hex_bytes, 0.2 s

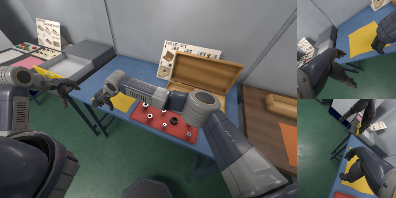R -224 486 370, 0 100 0, -88 0 47, 53, tips 15 13 124, 23 81 125, 7 81 125, -10 41 66, -22 39 59. L -390 430 392, 0 100 -1, -10 -1 -100, 96, tips 15 12 123, 21 -106 124, 4 -106 125, -13 -107 122, -28 -104 102. Base. Head 14 49. Camera 645, 0 75 66, 100 0 0

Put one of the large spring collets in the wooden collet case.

80C8007FC80080080071D8008008008008008008008008008008008008008008007FB80C7FB800800800000800800800800800800800800800800800800800800800A1563370E800800
